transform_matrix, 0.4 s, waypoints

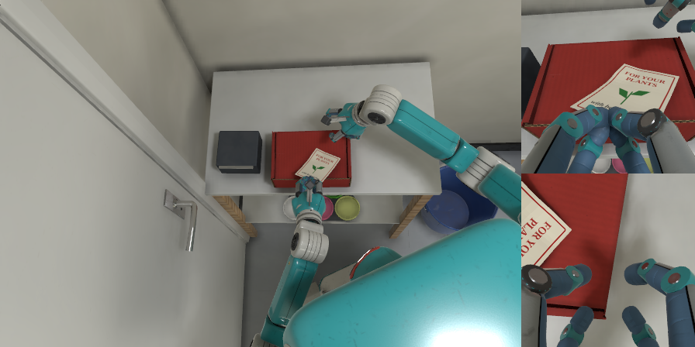R 516 -105 140, 33 32 -89, 55 -83 -9, 40, tips 0 -27 123, 26 0 123, 0 26 123, -27 0 123. L 415 31 134, 79 -35 -51, 0 -83 56, 0, tips 0 7 123, 5 0 123, 0 -5 123, -7 0 123. Base. Camera 92 137 1228, 34 0 -94, -40 -90 -14
right matrix: 0.768 0.546 0.334 0.516 0.453 -0.832 0.320 -0.105 0.453 -0.094 -0.886 0.140; gripper: 0.040; thumb: 0.000 -0.027 0.123; index: 0.026 0.000 0.123; middle: 0.000 0.026 0.123; ring: -0.027 0.000 0.123
left matrix: 0.615 -0.003 0.789 0.415 0.440 -0.829 -0.345 0.031 0.655 0.559 -0.509 0.134; gripper: 0.000; thumb: 0.000 0.007 0.123; index: 0.005 0.000 0.123; middle: 0.000 -0.005 0.123; ring: -0.007 0.000 0.123
base: 0.000 0.000 0.000

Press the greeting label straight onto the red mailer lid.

right matrix: 0.768 0.546 0.335 0.516 0.453 -0.832 0.320 -0.105 0.453 -0.094 -0.886 0.141; gripper: 0.039; thumb: 0.000 -0.026 0.123
left matrix: 0.578 0.066 0.814 0.434 0.490 -0.825 -0.281 0.021 0.653 0.561 -0.509 0.165; thumb: 0.000 -0.004 0.117; index: -0.011 0.000 0.113; middle: 0.000 0.010 0.114; ring: 0.008 0.000 0.114
